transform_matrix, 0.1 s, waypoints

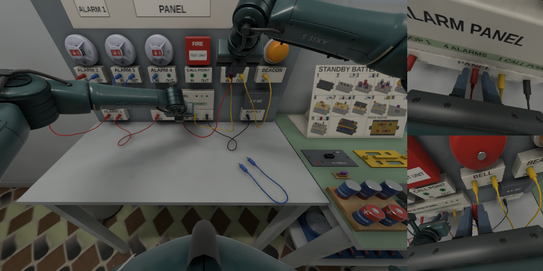R 591 -88 276, 71 0 -70, 0 -100 -1, 12. L 665 95 69, 70 1 -71, 1 -100 -1, 26. Base. Head 0 40. Camera 115 0 412, 77 0 -64, 0 -100 0
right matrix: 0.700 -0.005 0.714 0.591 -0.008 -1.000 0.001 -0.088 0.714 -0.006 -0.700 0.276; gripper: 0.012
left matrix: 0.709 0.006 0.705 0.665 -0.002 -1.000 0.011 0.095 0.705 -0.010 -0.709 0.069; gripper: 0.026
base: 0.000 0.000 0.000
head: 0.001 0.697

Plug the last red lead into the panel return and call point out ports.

right matrix: 0.700 -0.005 0.714 0.591 -0.008 -1.000 0.001 -0.087 0.714 -0.006 -0.700 0.277; gripper: 0.006
left matrix: 0.708 -0.011 0.706 0.665 -0.010 -1.000 -0.005 0.096 0.706 -0.003 -0.708 0.070; gripper: 0.030
head: 0.000 0.692
